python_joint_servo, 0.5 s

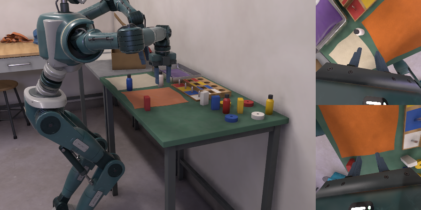R joints 122 75 -120 124 -83 86 -40, 357 -320 885, 0 1 -100, 100 -7 0, 41. L joints 115 -3 -101 96 101 -79 43, 377 -98 931, 23 2 -97, -79 -59 -20, 39. Torso joints 293. Base. Camera -304 -1641 1305, 41 85 -34, 90 -44 -1
right.servo_j([2.130, 1.317, -2.098, 2.165, -1.448, 1.504, -0.692])
right.gripper.move(0.041)
left.servo_j([2.008, -0.057, -1.755, 1.674, 1.761, -1.383, 0.746])
left.gripper.move(0.039)
torso.move(0.293)
base.move(0.000, 0.000, 0.000)

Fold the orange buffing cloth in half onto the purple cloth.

right.servo_j([2.127, 1.343, -2.106, 2.175, -1.464, 1.505, -0.704])
left.servo_j([1.911, -0.091, -1.746, 1.573, 1.798, -1.375, 0.331])
base.move(0.000, 0.000, 0.001)
